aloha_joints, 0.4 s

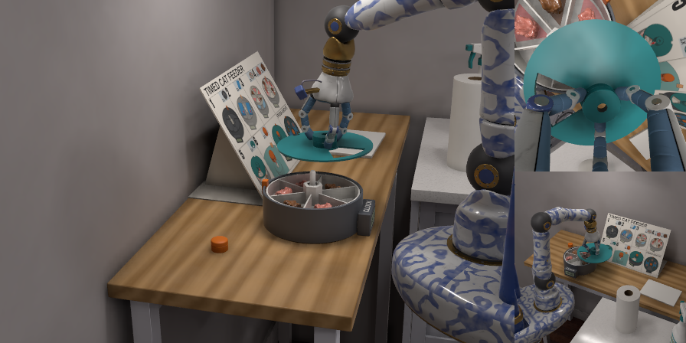R joints -4 -3 5 114 0 60 51, 425 60 159, 14 2 -99, 74 -66 9, 46, tips 0 -30 146, 27 15 146, -27 16 146. Torso joints 512. Base. Camera -459 1245 641, 63 -69 -36, -74 -67 -2
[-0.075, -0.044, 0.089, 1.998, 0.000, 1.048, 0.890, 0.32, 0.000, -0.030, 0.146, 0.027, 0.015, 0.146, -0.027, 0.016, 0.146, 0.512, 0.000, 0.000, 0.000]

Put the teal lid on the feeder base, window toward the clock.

[-0.122, -0.080, 0.117, 2.007, 0.055, 1.068, 0.642, 0.22, 0.000, -0.010, 0.138, 0.002, 0.001, 0.133, 0.000, 0.002, 0.133, 0.512, 0.000, 0.000, 0.000]
